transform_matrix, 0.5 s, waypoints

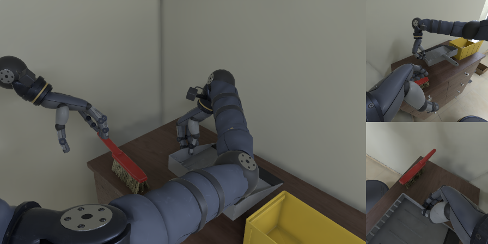R 584 -360 117, -42 -3 -91, 60 74 -30, 0, tips 15 40 124, 22 53 125, 5 53 125, -13 50 120, -28 50 110. L 457 -107 233, -36 -29 -89, -57 82 -4, 80, tips 15 1 124, 21 -94 126, 4 -94 125, -13 -95 122, -27 -92 108. Camera -191 -337 694, 85 -1 -53, 1 -100 2
right matrix: -0.684 0.596 -0.421 0.584 0.667 0.744 -0.032 -0.360 0.294 -0.303 -0.907 0.117; gripper: 0.000; thumb: 0.015 0.040 0.124; index: 0.022 0.053 0.125; middle: 0.005 0.053 0.125; ring: -0.013 0.050 0.120; little: -0.028 0.050 0.110
left matrix: -0.742 -0.566 -0.358 0.457 -0.490 0.823 -0.287 -0.107 0.457 -0.037 -0.889 0.233; gripper: 0.080; thumb: 0.015 0.001 0.124; index: 0.021 -0.094 0.126; middle: 0.004 -0.094 0.125; ring: -0.013 -0.095 0.122; little: -0.027 -0.092 0.108

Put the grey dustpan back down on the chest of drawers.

right matrix: -0.687 0.598 -0.413 0.582 0.667 0.745 -0.032 -0.361 0.289 -0.297 -0.910 0.040; thumb: 0.017 0.076 0.102; index: 0.019 0.032 0.115; middle: 0.005 0.041 0.119; ring: -0.011 0.043 0.116
left matrix: -0.743 -0.565 -0.359 0.456 -0.489 0.824 -0.286 -0.108 0.457 -0.037 -0.889 0.233; gripper: 0.079; thumb: 0.015 0.000 0.124; index: 0.022 -0.094 0.125; little: -0.028 -0.096 0.106
